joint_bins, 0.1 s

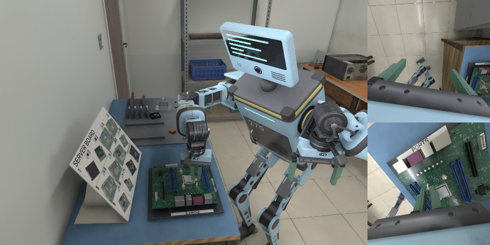R joints 125 0 -84 64 -89 97 19, 565 43 89, -1 0 -100, 72 -70 -1, 12. L joints 152 75 -87 118 113 -114 93, 381 379 225, -1 0 -100, 71 -71 -1, 110. Torso joints 331. Base. Camera 1043 647 751, -50 -72 -48, -82 58 -1

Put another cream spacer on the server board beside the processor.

128 128 128 129 128 128 129 0 128 128 128 128 128 128 128 255 128 128 128 128
